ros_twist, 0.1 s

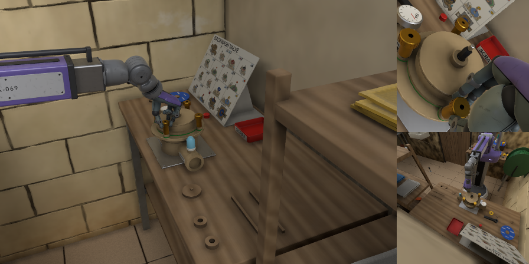R 662 -63 144, -10 0 -99, 99 13 -10, 16, tips 14 31 121, 24 63 122, 7 62 123, -7 28 65, -17 30 58. Base. Camera 180 -1006 694, 47 73 -49, 83 -56 -4

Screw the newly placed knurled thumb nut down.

twist: {linear: {x: 0.000, y: 0.000, z: 0.000}, angular: {x: -0.03, y: 0.00, z: -2.15}}
gripper: {position: 0.000}
thumb: {thumb_x: 0.000, thumb_y: 0.000, thumb_z: 0.000}
index: {index_x: -0.003, index_y: -0.010, index_z: -0.004}
middle: {middle_x: 0.000, middle_y: 0.000, middle_z: 0.000}
ring: {ring_x: 0.000, ring_y: 0.000, ring_z: 0.000}
little: {little_x: -0.005, little_y: 0.006, little_z: -0.015}
cmd_vel: {linear: {x: 0.000, y: 0.000}, angular: {z: 0.00}}
